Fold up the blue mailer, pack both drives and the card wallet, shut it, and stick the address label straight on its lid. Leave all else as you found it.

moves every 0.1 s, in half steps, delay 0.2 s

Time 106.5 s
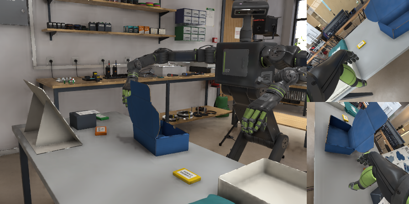C511 R474575589500600500487500401079t515500624i521594626m504594625r488594621l472595607e514512675 L593573477492600497587508548075t515498625i521408626m504408625r487408621l473409608e695516501

R461498509500536500500 L460510486501486497500
R465500504500536500500 L460512486502486496500
R469498499498536501500 L460512486501486495500
R475498496498536501500 L460510486500484496500
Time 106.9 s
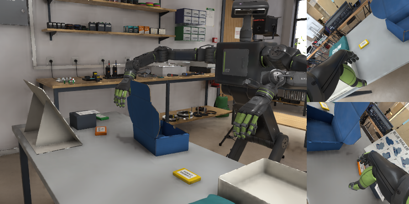C511 R465575592500600500460500408079t515500624i521594626m504594625r488594621l472595607e514509675 L584576474496600498582505557075t515498625i521408626m504408625r487408621l473409608e684529498

R480494493500536500500 L461510488501484497500
R484494488500536500500 L459510489501486497500
R491494489500528500500 L469506490501490497500
R499496494500514500500 L486500496
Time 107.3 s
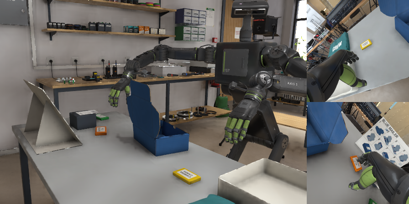C511 R459575591500600500437500423079t515500624i521594626m504594625r488594621l472595607e513506672 L575579471499600499575501567075t515498625i521408626m504408625r487408621l473409608e672538497

L498498501500498500500
hold
hold
hold
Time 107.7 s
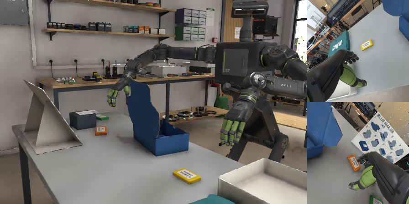C511 R458574589500600500430500429079t515500624i521594626m504594625r488594621l472595607e513505670 L572580470500600500572500569075t515498625i521408626m504408625r487408621l473409608e666540497

R501498502 L502498499
L503498498
hold
L503498501
hold
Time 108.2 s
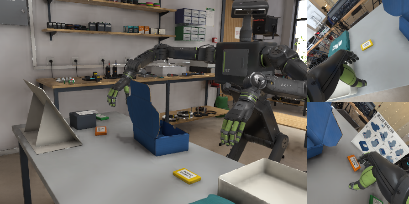C511 R458574590500600500430500429079t515500624i521594626m504594625r488594621l472595607e513505670 L572580470500600500572500569075t515498625i521408626m504408625r487408621l473409608e666540497

hold
B503501498
B512504492
B525509484
L495502496500500500500 B537513477
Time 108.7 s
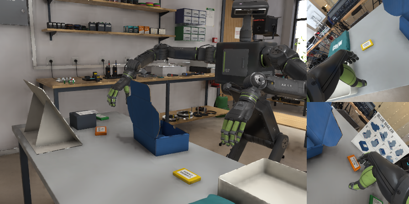C511 R458574590500600500429500429079t515500624i521594626m504594625r488594621l472595607e513505670 L572579470500600500572500569075t515498625i521408626m504408625r487408621l473409608e665540497

L495506491 B544515472
B547515470
B545515471
B539513475
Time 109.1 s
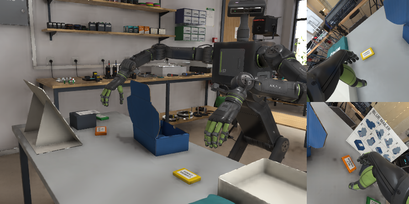C511 R447574589500600500425500434079t515500624i521594626m504594625r488594621l472595607e507505665 L553580461500600500576500565075t515498625i521408626m504408625r487408621l473409608e648540483

B529510481
B516505490
hold
hold
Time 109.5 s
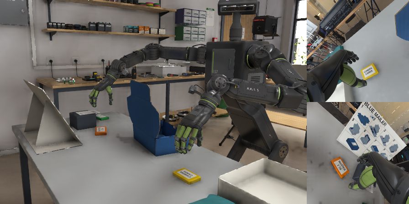C511 R434575588500600501420500440079t515500624i521594626m504594625r488594621l472595607e500505660 L530580453500600500581500558075t515498625i521408626m504408625r487408621l473409608e628540467

hold
hold
hold
hold
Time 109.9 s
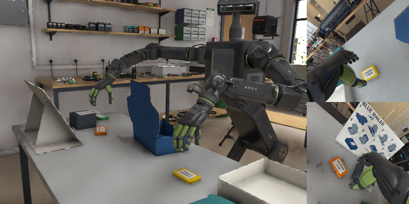C511 R434573589499600500420500440079t515500624i521594626m504594625r488594621l472595607e500505660 L530579453500600499581501558075t515498625i521408626m504408625r487408621l473409608e626540466

hold
hold
hold
hold
